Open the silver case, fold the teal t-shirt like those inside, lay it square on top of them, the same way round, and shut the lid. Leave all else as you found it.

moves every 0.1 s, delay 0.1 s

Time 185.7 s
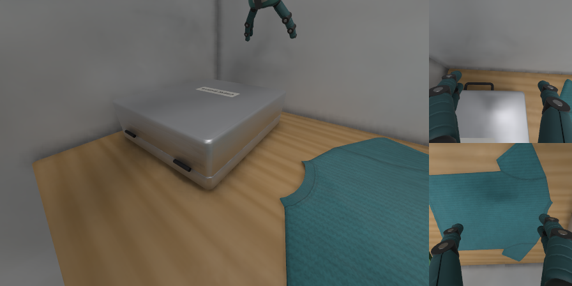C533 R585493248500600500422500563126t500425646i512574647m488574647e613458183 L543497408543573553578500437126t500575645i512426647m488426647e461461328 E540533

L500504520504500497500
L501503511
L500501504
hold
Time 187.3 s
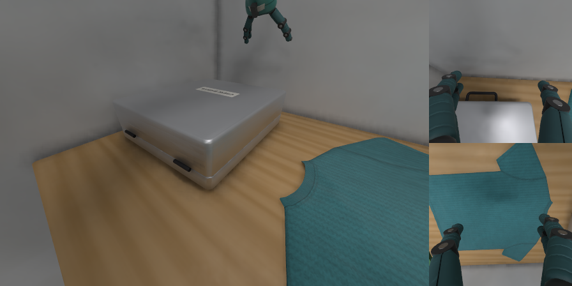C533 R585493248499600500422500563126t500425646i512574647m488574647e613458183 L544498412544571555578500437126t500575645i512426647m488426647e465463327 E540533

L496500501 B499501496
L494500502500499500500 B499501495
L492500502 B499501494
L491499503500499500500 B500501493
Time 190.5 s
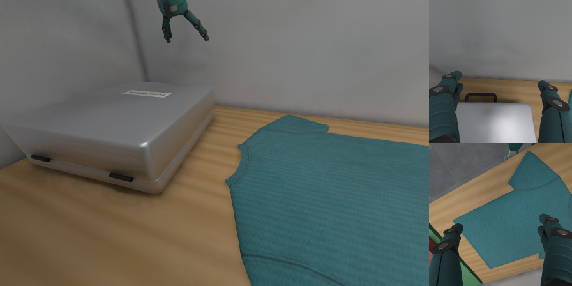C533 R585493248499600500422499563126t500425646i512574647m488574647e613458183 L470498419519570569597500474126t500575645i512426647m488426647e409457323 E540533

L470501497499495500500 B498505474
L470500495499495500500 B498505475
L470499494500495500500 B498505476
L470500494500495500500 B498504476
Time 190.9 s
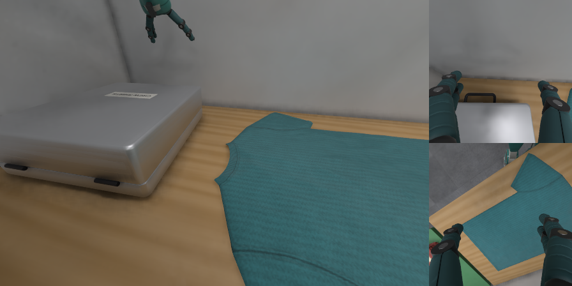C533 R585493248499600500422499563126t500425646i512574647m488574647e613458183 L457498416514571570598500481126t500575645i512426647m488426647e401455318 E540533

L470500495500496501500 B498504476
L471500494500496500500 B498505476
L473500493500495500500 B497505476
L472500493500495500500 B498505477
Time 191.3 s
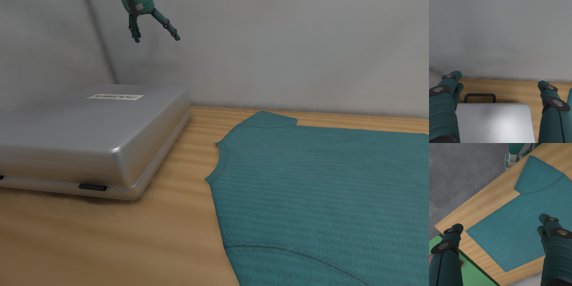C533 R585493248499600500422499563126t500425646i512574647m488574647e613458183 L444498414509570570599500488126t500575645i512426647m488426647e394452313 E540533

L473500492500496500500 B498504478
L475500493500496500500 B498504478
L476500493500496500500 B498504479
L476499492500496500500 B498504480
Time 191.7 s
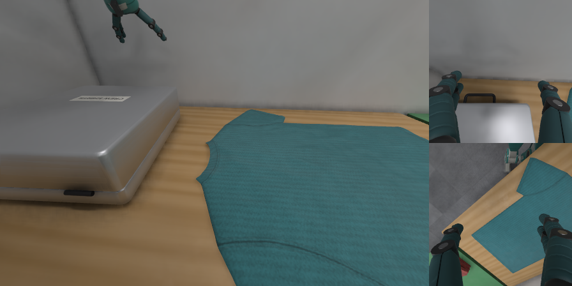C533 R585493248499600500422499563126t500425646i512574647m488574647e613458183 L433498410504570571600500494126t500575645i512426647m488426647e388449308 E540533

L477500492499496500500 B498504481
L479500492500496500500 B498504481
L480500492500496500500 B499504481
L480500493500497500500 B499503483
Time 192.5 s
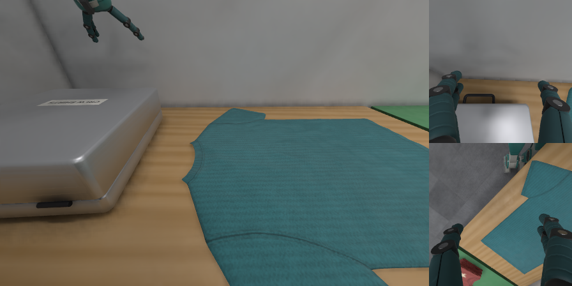C533 R585493248500600500422500563126t500425646i512574647m488574647e613458183 L416498404497570571600500505126t500575645i512426647m488426647e381444298 E540533

L487500495500498500500 B499502488
L488499495500497500500 B499502489
L489500494 B499502490
L490501495500498500500 B499502491
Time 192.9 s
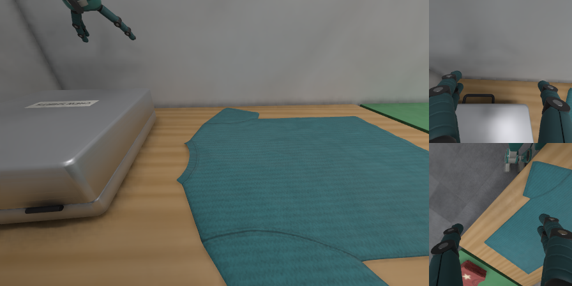C533 R585493248499600500422500563126t500425646i512574647m488574647e613458183 L411498401495570571600500508126t500575645i512426647m488426647e380442295 E540533

L491500496 B499502492
L493500497 B499501494
L495500497499499500500 B500501495
L496500497 B500501496
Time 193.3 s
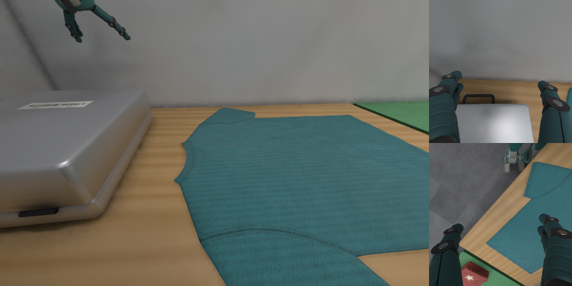C533 R585493248500600500422500563126t500425646i512574647m488574647e613458183 L407498399494571570600500510126t500575645i512426647m488426647e379441293 E540533

L497500499 B500501497
hold
L499499499
hold
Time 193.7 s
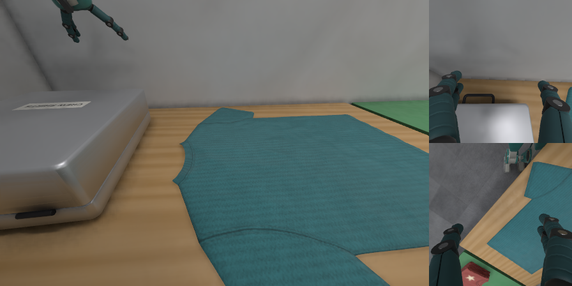C533 R585493248500600500422500563126t500425646i512574647m488574647e613458183 L406498399493571570600500510126t500575645i512426647m488426647e379441292 E540533

hold
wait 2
L500500500t500503499i500497499m500497499
Lt500511494i500489495m500489495
Lt500520487i500479488m500479488
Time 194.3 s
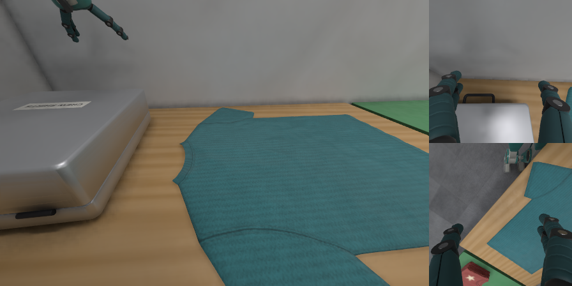C533 R585493248499600500422500563126t500425646i512574647m488574647e613458183 L406498399493571570600500510126t500579644i512423645m488423645e379441292 E540533

Lt500524482i500476484m500476484
Lt500517485i500482486m500482486
Lt500509491
hold
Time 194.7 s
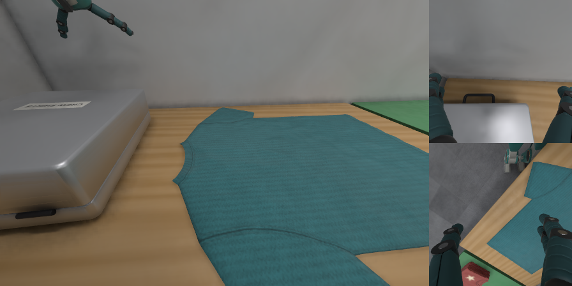C533 R585493248499600500422500563126t500425646i512574647m488574647e613458183 L406498399493571570600500510126t500601627i512400630m488400630e378441292 E540533

hold
L496503500497500500500t500498501i500502501m500502501
L491507500493500499500t500495504i500506503m500506503
L488511500491499499500t500495504i500506503m500506503
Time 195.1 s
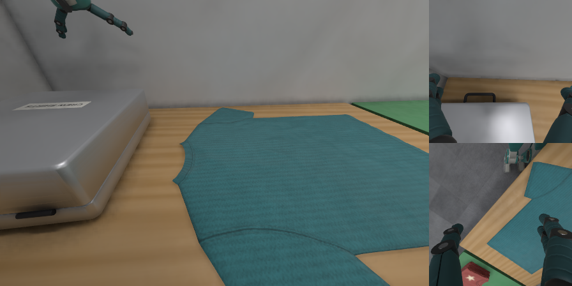C533 R585493248499600500422500563126t500425646i512574647m488574647e613458183 L404500399494575565599499510126t500599628i512405633m488405633e379441293 E540533

L487514500489499499500t500496504i500505502m500505502
L486516500487500499500t500496504i500502501m500502501
L485517500487500499500
L484518500486499499500t500499500i500501501m500501501
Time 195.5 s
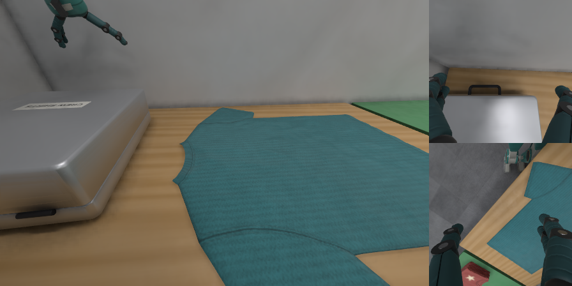C533 R585493248499600500422500563126t500425646i512574647m488574647e613458183 L399506398495585553599499510126t500595632i512408635m488408635e381444297 E540533

L484519500485499499500t500495503i500505503m500505503
L484519500486500499500t500498501i500501501m500501501
L484519500487500499500t500494504i500504502m500504502
L485517500487499499500t500491506i500507504m500507504
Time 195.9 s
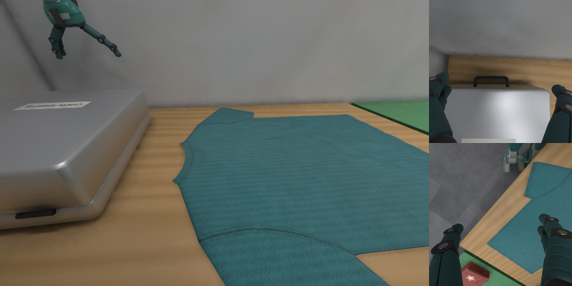C533 R585493248499600500422500563126t500425646i512574647m488574647e613458183 L392514398497594534599500511126t500592634i512411636m488411636e385449304 E540533

L487516500488499499500t500490506i500508504m500508504
L489514500490500499500t500504498i500495497m500495497
L491511500492500500500
L495506499495499500500
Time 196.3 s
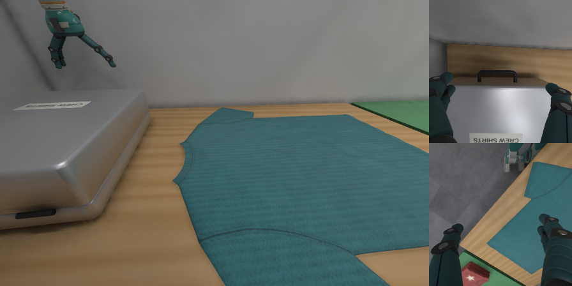C533 R585493248500600500422500563126t500425646i512574647m488574647e613458183 L387520398498598519599499511126t500589636i512412637m488412637e391456312 E540533

hold
L499500500
hold
hold
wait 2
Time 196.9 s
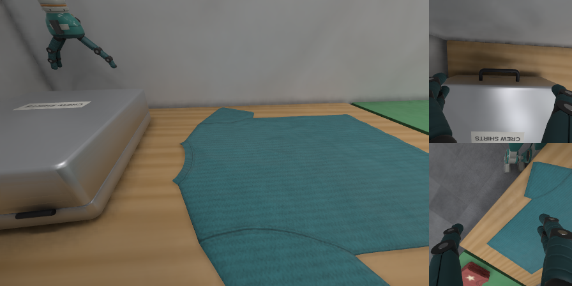C533 R585493248499600500422500563126t500425646i512574647m488574647e613458183 L387521398498598518599500512126t500592634i512409635m488409635e392457313 E540533

hold
L499501500
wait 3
L500507499498501500500
L500515499497501500500
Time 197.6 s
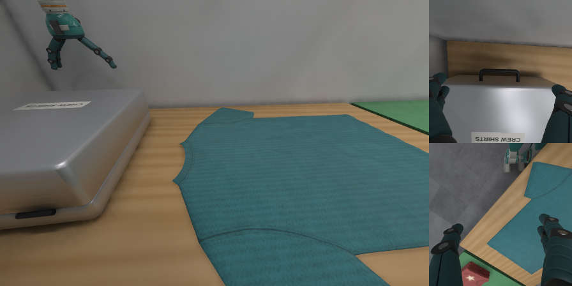C533 R585493248499600500422500563126t500425646i512574647m488574647e613458183 L386521398498598517599500512126t500592634i512409635m488409635e392457313 E540533

L500521499496501500500
L500523500496501500500
L500522499495501500500
L500518499496501500500
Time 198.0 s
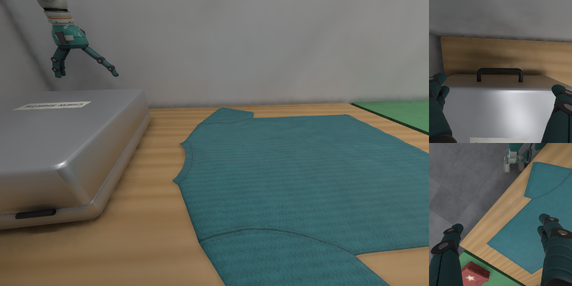C533 R585493248499600500422500563126t500425646i512574647m488574647e613458183 L386531397499599510600500510126t500592634i512409635m488409635e396463317 E540533

L500510499
hold
L500500500
hold
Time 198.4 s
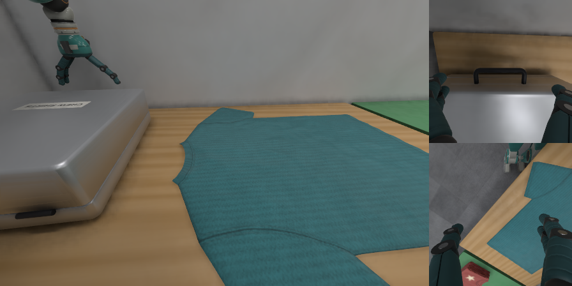C533 R585493248500600500422500563126t500425646i512574647m488574647e613458183 L386534397499600509600500509126t500592634i512409635m488409635e397465318 E540533

hold
L500503500
L500505500
L500506500
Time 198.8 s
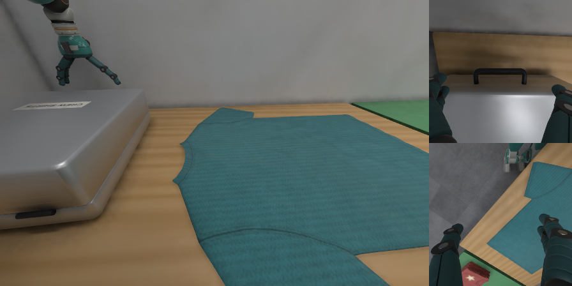C533 R585493248499600500422500563126t500425646i512574647m488574647e613458183 L386535397499600509600500509126t500592634i512409635m488409635e397466318 E540533

L500505500
L500506500
L500506500
L500506500
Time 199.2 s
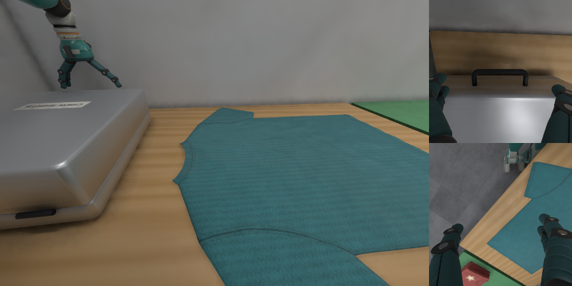C533 R585493248499600500422500563126t500425646i512574647m488574647e613458183 L386538397499600509600500509126t500592634i512409635m488409635e397467318 E540533

L500506500
L500506500
L500505500
L500506500
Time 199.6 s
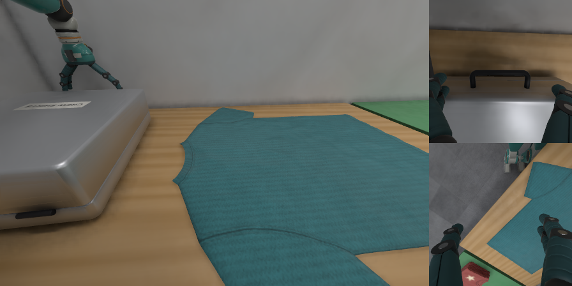C533 R585493248499600500422500563126t500425646i512574647m488574647e613458183 L386540397499600509600500509126t500592634i512409635m488409635e398468319 E540533

L500506500
L500506500
L500506500500499500500
L500506500
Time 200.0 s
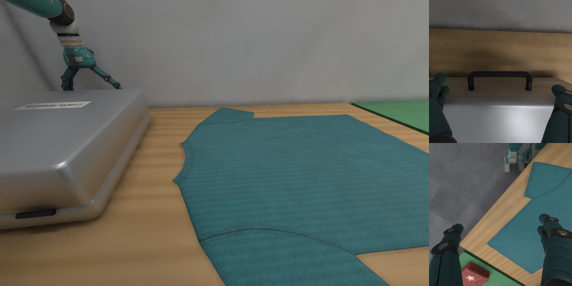C533 R585493248499600500422500563126t500425646i512574647m488574647e613458183 L386543397499600509599500510126t500592634i512409635m488409635e398470319 E540533

L500506500
L500506500
L500506500
L500506500
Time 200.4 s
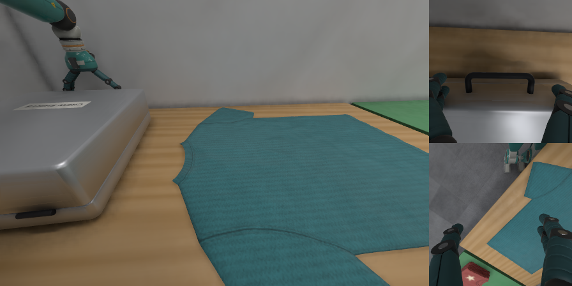C533 R585493248499600500422500563126t500425646i512574647m488574647e613458183 L386546397499600509599500510126t500592634i512409635m488409635e399471319 E540533

L500506500
L500506500
L500505500
L500505500
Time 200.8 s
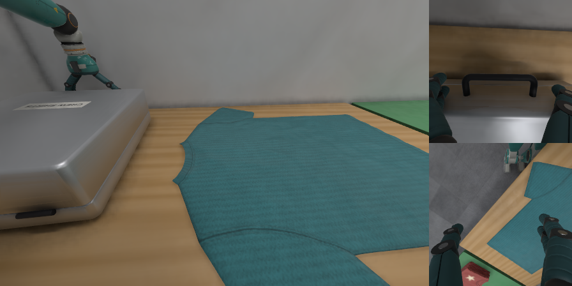C533 R585493248499600500422500563126t500425646i512574647m488574647e613458183 L386548397499600509599500510126t500592634i512409635m488409635e399472319 E540533

L500506500
L500506500
L500506500
L500506500
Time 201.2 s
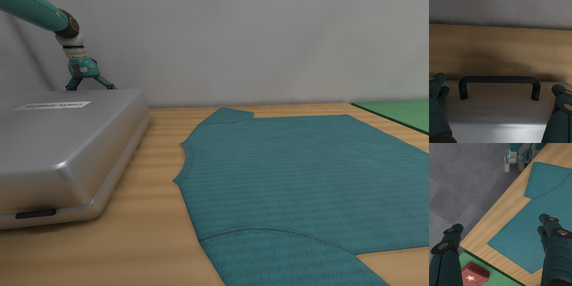C533 R585493248499600500422500563126t500425646i512574647m488574647e613458183 L386550397499600509599500510126t500592634i512409635m488409635e400474320 E540533

L500506500
L500504500
hold
L500501500
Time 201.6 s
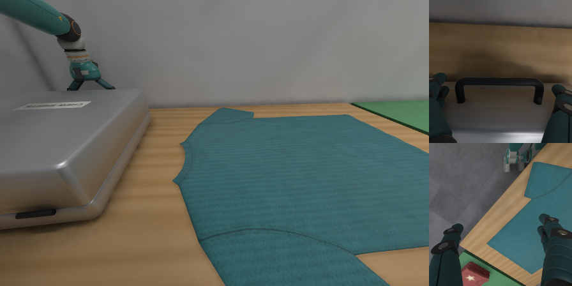C533 R585493248499600500422500563126t500425646i512574647m488574647e613458183 L386552397499600509599500510126t500592634i512409635m488408635e400475320 E540533

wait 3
L500499500t500497502i500503502m500503502
Lt500489508i500511508m500511508
L500498500t500489508i500511508m500511508
L500497499t500489507i500511507m500511507
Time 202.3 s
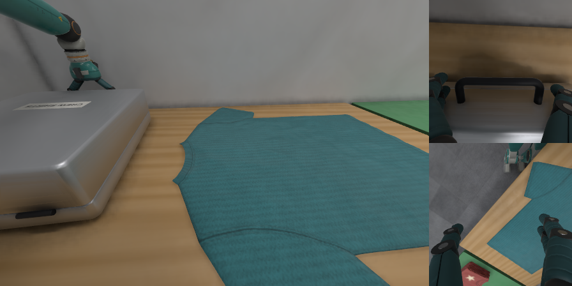C533 R585493248499600500422500563126t500425646i512574647m488574647e613458183 L386552396499600509599500510126t500587638i512414639m488413639e400475320 E540533

L500497499t500489506i500511507m500511507
Lt500490504i500511505m500511505
L500499500t500492502i500511503m500511503
Lt500494501i500511501m500511502
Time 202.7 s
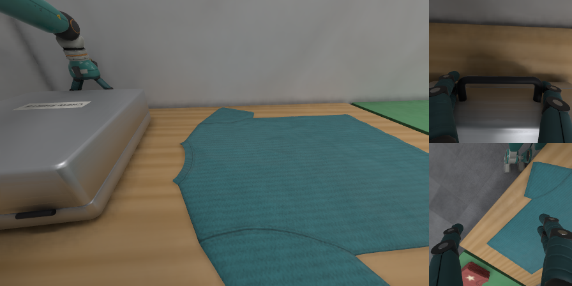C533 R585493248500600500422500563126t500425646i512574647m488574647e613458183 L386551396499600509600500510126t500573645i512429647m488426646e399474320 E540533

Lt500506498i500504500m500497499
Lt500502500i500502501m500507502
Lt500486505i500511504m500518505
Lt500470507i500525505m500530506
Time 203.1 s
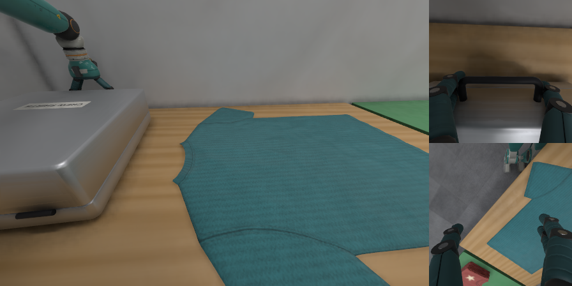C533 R585493248500600500422500563126t500425646i512574647m488574647e613458183 L386551396499600509600500510126t500575644i512432647m488428646e400474320 E540533

Lt500467506i500528504m500531505
Lt500464506i500530501m500535503
hold
Li500527501
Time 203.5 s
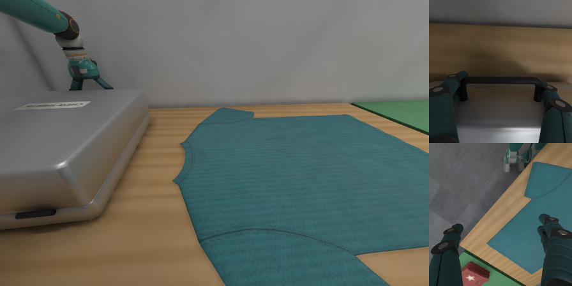C533 R585493248500600500422500563126t500425646i512574647m488574647e613458183 L386551396499600509600500510121t500572646i512437647m488432646e399474320 E540533

Li500526502
hold
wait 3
L502497500
L502495499
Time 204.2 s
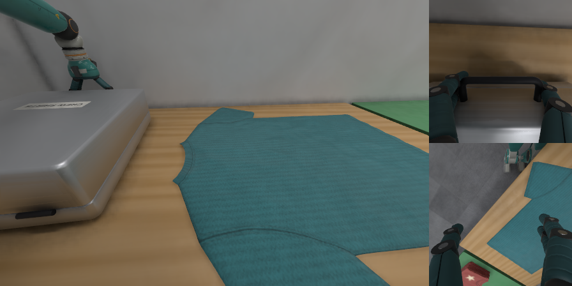C533 R585493248500600500422500563126t500425646i512574647m488574647e613458183 L386550396500600509600499510121t500572646i512437647m488432646e399474319 E540533

L502492499501499501500
L502491499502499502500
L502490499503500502500
L502489499503499501500
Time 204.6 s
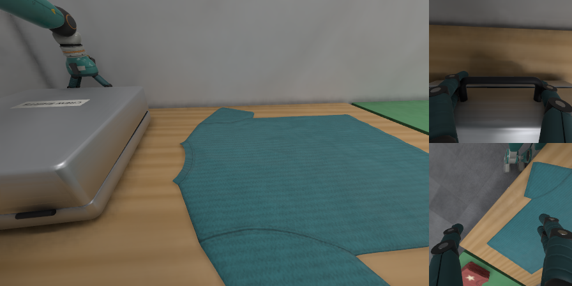C533 R585493248500600500422500563126t500425646i512574647m488574647e613458183 L386547396500599512600499510121t500572646i512437647m488431646e396470317 E540533

L502488499502499501500
L502488499502499502500
L502488499503499502500
L502487499504499501500
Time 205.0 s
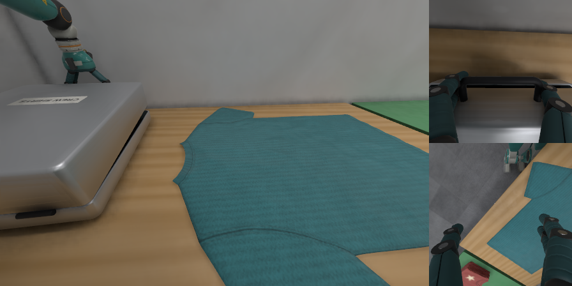C533 R585493248500600500422500563126t500425646i512574647m488574647e613458183 L386543395499599515600500510121t500572646i512437647m488431646e393465315 E540533

L502486499503500502500
L502486499503499502500
L502486499503499501500
L502486499503499502500
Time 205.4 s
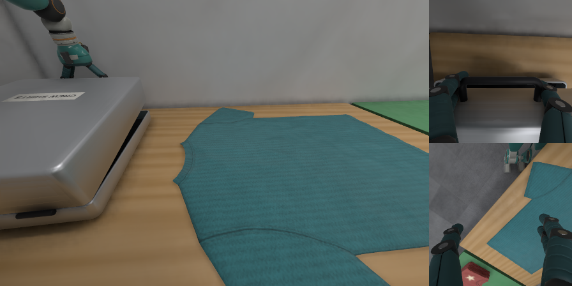C533 R585493248500600500422500563126t500425646i512574647m488574647e613458183 L386538395499598519600499510121t500572646i512437647m488431646e389460312 E540533

L502487499503499502500
L502487499503499501500
L502487499503499502500
L502487499503499502500
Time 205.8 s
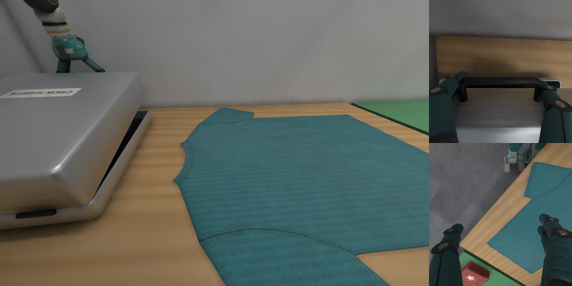C533 R585493248500600500422500563126t500425646i512574647m488574647e613458183 L386534394498597523600500510121t500572646i512437647m488431646e387456308 E540533

L502487499503499501500
L502488499503499502500
L502489499503499502500t500466506m500534504
L502490500
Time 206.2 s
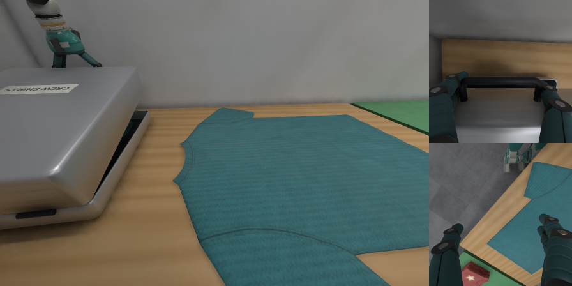C533 R585493248500600500422500563126t500425646i512574647m488574647e613458183 L387529393497596527600500510121t500572646i512437647m488432646e385452305 E540533

L502491500502499501500
L502492500
L502494501
hold
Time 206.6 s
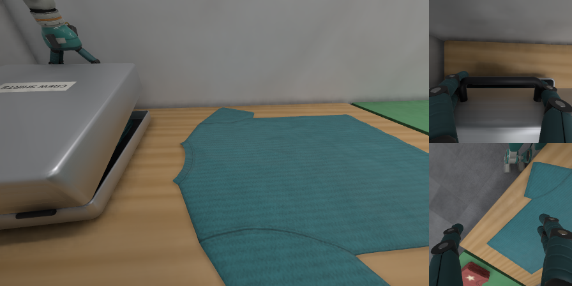C533 R585493248500600500422500563126t500425646i512574647m488574647e613458183 L387528392497596528600500510121t500572646i512437647m488432646e384450304 E540533

hold
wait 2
L502493501502499502500
L502489499503499502500
L502486498503499501500
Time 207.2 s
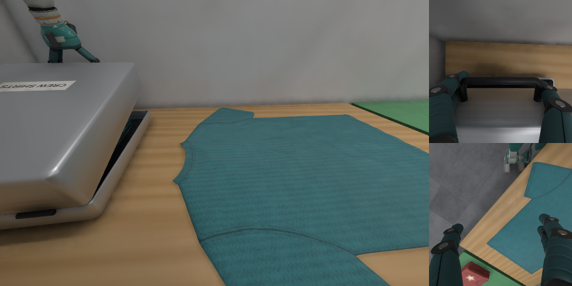C533 R585493248500600500422500563126t500425646i512574647m488574647e613458183 L387526391497595530600500510121t500572646i512437647m488432646e383449302 E540533

L502485497503499502500
L503484497504499502500
L503483496504499502500
L503482495505499502500
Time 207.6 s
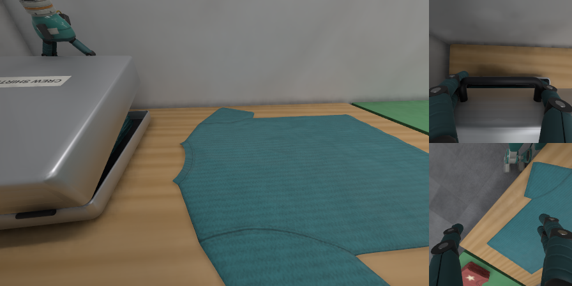C533 R585493248500600500422500563126t500425646i512574647m488574647e613458183 L387520390496594534599501510121t500573646i512437647m488432646e381444298 E540533

L503481494505499502500
L503481494505499502500e493492486
L503481493504499502500e493492485
L503481493505499502500
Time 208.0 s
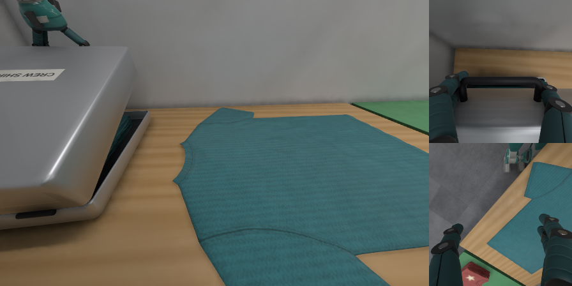C533 R585493248500600500422500563126t500425646i512574647m488574647e613458183 L387513387495591541599501510121t500572646i512437647m488431646e379440291 E540533

L503481492505499502500
L503482492505499502500
L503482492504499502500
L503483492504499502500
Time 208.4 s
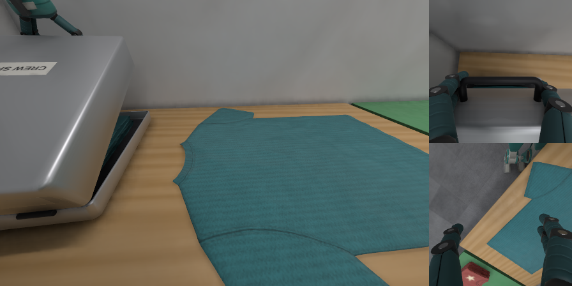C533 R585493248499600500422500563126t500425646i512574647m488574647e613458183 L388506383494588547599501510121t500573646i512437647m488432646e377436285 E540533

L503484492504499502500
L503485492504499502500
L503487492504499501500
L503488493503499501500t500467506i500527502m500535504
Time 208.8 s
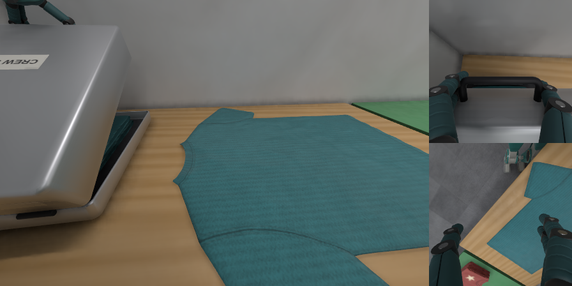C533 R585493248500600500422500563126t500425646i512574647m488574647e613458183 L388501380494585552599501510121t500572646i512437647m488432646e376432279 E540533

L503490494502499502500
hold
L503497499501499501500
hold
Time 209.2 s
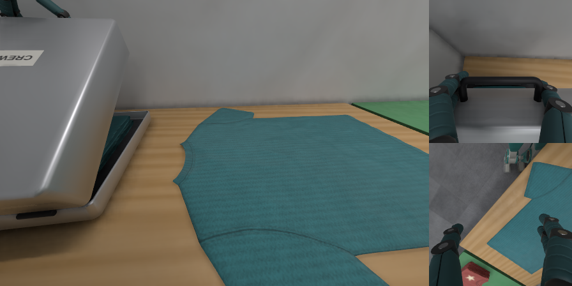C533 R585493248500600500422500563126t500425646i512574647m488574647e613458183 L388498379493584554599501510121t500573646i512438647m488432646e376431277 E540533

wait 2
L503495497501499501500
L503492495502499501500
L504488492503499502500
L504487491504499502500
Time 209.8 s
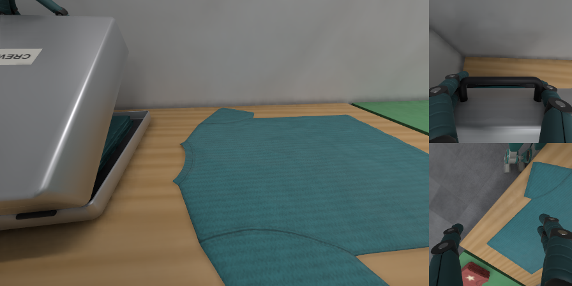C533 R585493248500600500422500563126t500425646i512574647m488574647e613458183 L388497377493583555599501510121t500573646i512438647m488432646e376429274 E540533

L504486490504499501500
L504485489504499501500
L504485489504499502500
L504485489505499502500
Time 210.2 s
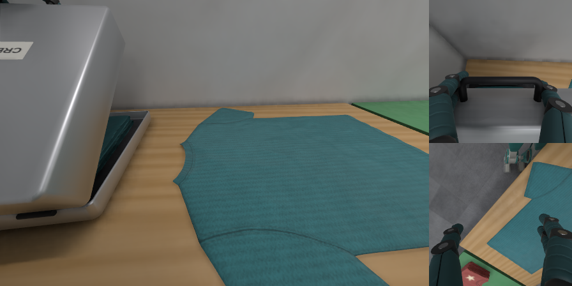C533 R585493248500600500422500563126t500425646i512574647m488574647e613458183 L389490373492579560599502510121t500573646i512438647m488432646e376426267 E540533

L504486489505499502500e500496484
L504487489504499501500
L504489491503499501500
L504491492502499502500e498500490
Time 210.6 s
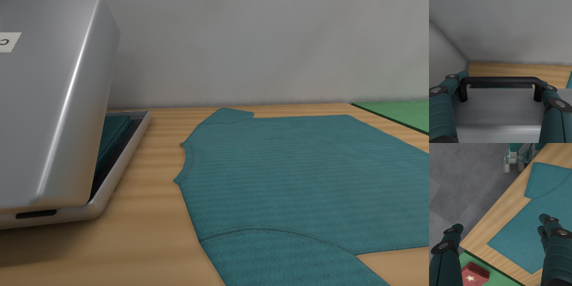C533 R585493248500600500422500563126t500425646i512574647m488574647e613458183 L390485369492576565599502511121t500573646i512438647m488432646e375425260 E540533

L503494495502499501500
Lt500468506m500536504
hold
hold
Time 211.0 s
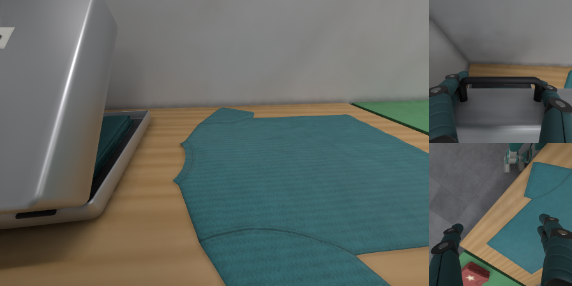C533 R585492248500600500422500563126t500425646i512574647m488574647e613458183 L390483368492575566599502511121t500573646i512438647m488432646e374426258 E540533

L503499499500499501500
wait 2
L503499500
L504499501 B500500501
L505499502 B500499502
L506499503500500501500 B500498504
L507499504 B500498505
L508499505500500501500 B500498506
